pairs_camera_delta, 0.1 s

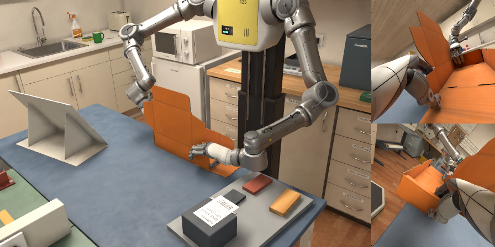R -101 50 1509, 18 93 33, 72 11 -69, 11, tips 17 40 132, 25 67 134, 7 67 135, -11 68 130. L 63 142 1302, -53 46 72, 78 60 19, 58, tips 13 -16 131, 25 -90 136, 7 -90 135, -11 -91 131. Base. Camera 1592, -6 -89 -45

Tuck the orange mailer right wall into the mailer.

R: position x=+0 y=+1 z=+1 rotation rx=-4.4 ry=+2.7 rz=-4.7 grip=-11 thumb thumb_x=+0 thumb_y=+27 thumb_z=-12 index index_x=-1 index_y=-12 index_z=-4 middle middle_x=-1 middle_y=-12 middle_z=-4 ring ring_x=+0 ring_y=-2 ring_z=+0 | L: position x=+2 y=+5 z=+3 rotation rx=-0.4 ry=+0.1 rz=+0.7 grip=+12 thumb thumb_x=-2 thumb_y=+15 thumb_z=+0 index index_x=+1 index_y=+3 index_z=+0 middle middle_x=-1 middle_y=+0 middle_z=+0 ring ring_x=+0 ring_y=+0 ring_z=+0
